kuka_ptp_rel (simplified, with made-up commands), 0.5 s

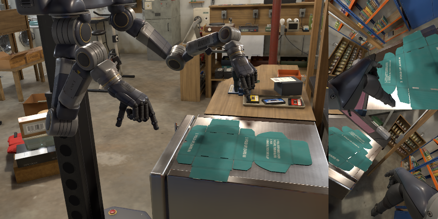R joints 94 23 -54 129 41 -104 -13, 346 -353 1057, 0 0 -100, 100 0 0, 72, tips 15 -12 123, 15 105 124, 6 44 75, -10 40 66, -21 39 60. L joints 13 54 -38 66 50 -76 -38, 620 55 1033, 11 5 -99, -48 88 -1, 71, tips 15 12 123, 15 -104 124, 6 -44 75, -10 -40 66, -21 -39 60. Torso joints 686. Base. Camera 693 -1168 1438, -28 89 -36, 96 29 -5

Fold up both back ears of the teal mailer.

R: PTP_REL {A1 -0.07, A2 0.17, A3 0.10, A4 0.00, A5 0.15, A6 -0.06, A7 0.12}
L: PTP_REL {A1 9.53, A2 8.64, A3 -12.25, A4 -8.84, A5 22.00, A6 4.07, A7 -20.82}
L: GRIP(71.0)
